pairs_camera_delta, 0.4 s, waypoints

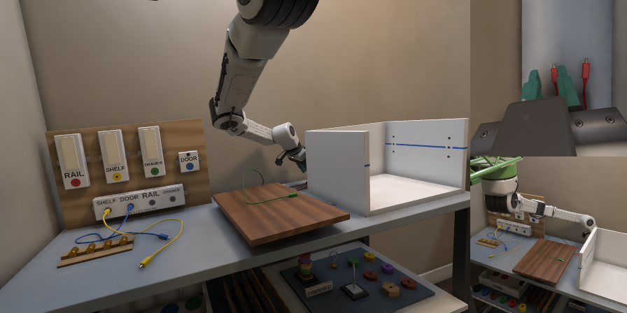R 326 63 1027, 56 71 44, 44 20 -88, 26. Base. Camera 305, -10 -98 -14

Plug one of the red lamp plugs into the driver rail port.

position x=+2 y=+2 z=-1 rotation rx=+0.4 ry=+0.2 rz=+0.3 | base forward=+0 left=+0 turn_left=+0.0
